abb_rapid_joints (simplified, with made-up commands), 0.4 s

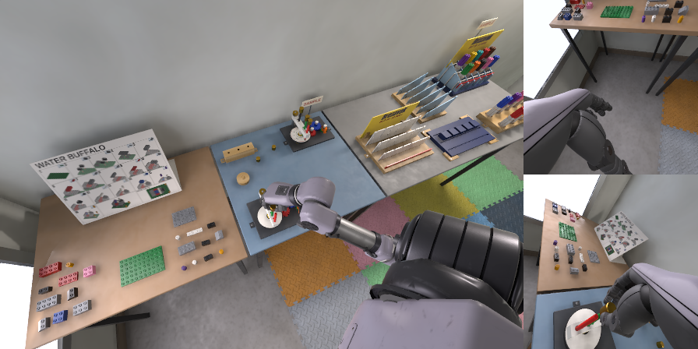R joints -29 22 136 18 -64 1, 334 -293 191, 6 0 -100, 96 26 6, 13, tips 15 32 124, 22 60 125, 5 61 125, -12 43 55, -28 40 51. L joints -62 26 133 20 -56 35, 77 288 92, -41 -34 -84, -86 -17 49, 96, tips 15 12 123, 26 -105 124, 5 -106 125, -16 -106 122, -40 -102 103. Torso joints 580. Base. Head -53 60. Camera 200 -53 895, 30 -40 -87, -80 -60 0
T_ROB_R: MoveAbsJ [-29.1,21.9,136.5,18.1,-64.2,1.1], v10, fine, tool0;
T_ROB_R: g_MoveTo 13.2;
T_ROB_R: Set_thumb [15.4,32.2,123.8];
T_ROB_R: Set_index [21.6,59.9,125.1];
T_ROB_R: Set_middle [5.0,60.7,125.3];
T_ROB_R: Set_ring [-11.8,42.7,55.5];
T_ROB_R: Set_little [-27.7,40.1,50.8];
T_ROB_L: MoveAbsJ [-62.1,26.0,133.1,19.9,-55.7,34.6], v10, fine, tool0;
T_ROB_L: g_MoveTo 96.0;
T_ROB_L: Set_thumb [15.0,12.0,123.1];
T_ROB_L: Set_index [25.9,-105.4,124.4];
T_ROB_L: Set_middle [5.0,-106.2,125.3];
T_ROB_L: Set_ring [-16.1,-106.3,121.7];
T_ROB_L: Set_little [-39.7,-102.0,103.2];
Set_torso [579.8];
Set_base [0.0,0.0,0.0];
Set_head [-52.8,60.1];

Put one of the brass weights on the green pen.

T_ROB_R: MoveAbsJ [-29.6,21.6,134.6,18.1,-61.9,0.3], v40, fine, tool0;
T_ROB_R: g_MoveTo 0.0;
T_ROB_R: Set_thumb [14.4,40.2,121.8];
T_ROB_R: Set_index [21.6,55.4,123.6];
T_ROB_R: Set_middle [5.0,55.7,123.3];
T_ROB_R: Set_ring [-11.7,42.7,55.4];
T_ROB_R: Set_little [-27.4,39.6,51.0];
Set_base [0.0,-0.2,0.0];
